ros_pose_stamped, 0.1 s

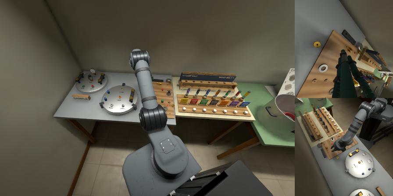R 694 -268 117, 12 -50 -86, 70 -57 43, 23. Base. Head -28 51. Camera 7 133 832, 55 -30 -78, -47 -88 0
pose: {position: {x: 0.6940, y: -0.2682, z: 0.1168}, orientation: {x: 0.886, y: 0.381, z: -0.047, w: 0.262}}
gripper: {position: 0.0232}
base: {forward: 0.0000, left: 0.0000, turn_left: 0.000}
head: {pan: -0.490, tilt: 0.893}

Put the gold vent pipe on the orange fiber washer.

pose: {position: {x: 0.6976, y: -0.3018, z: 0.0948}, orientation: {x: 0.798, y: 0.525, z: -0.104, w: 0.277}}
